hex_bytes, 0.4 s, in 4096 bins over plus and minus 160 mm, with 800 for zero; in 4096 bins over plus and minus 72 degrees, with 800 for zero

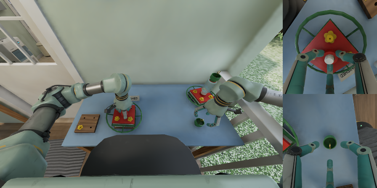R 362 505 262, 0 100 0, -77 0 -63, 65, tips 0 -40 147, 35 20 147, -35 20 147. L -103 508 298, -6 100 0, -97 -6 25, 34, tips 0 25 145, 21 -12 146, -23 -13 146. Base. Camera 599, 0 75 66, 100 0 0

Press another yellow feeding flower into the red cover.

8008008008008008008AF8008008008008008008008008007F87EB7F28237F77FFDE280079F7CA79B8417A886E83779C800800800
